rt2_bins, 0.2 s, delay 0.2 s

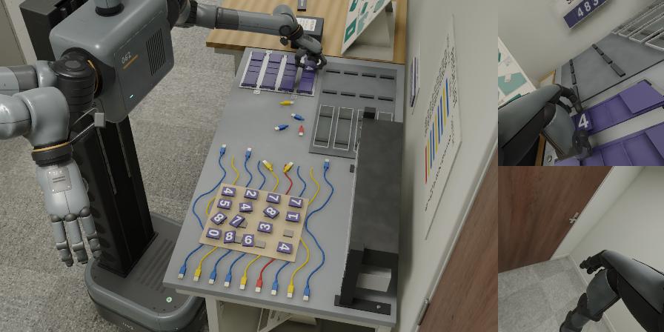R 359 -519 482, 0 0 -100, 71 -71 0, 96, tips 17 -13 122, 29 106 123, 6 107 125, -18 107 121. L 328 669 12, 2 -5 -100, -91 -42 1, 19, tips 17 -22 108, 26 -70 109, 6 -45 64, -14 -43 56. Base. Camera 902 -933 1296, -31 61 -73, 89 45 -1

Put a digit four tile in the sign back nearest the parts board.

0 128 128 128 128 128 128 0 128 128 128 128 128 128 128 128 128 128 128 128 130 118 140 128 128 128 193 128 128 128 128 128 128 128 129 132 128 129 131 128 128 128
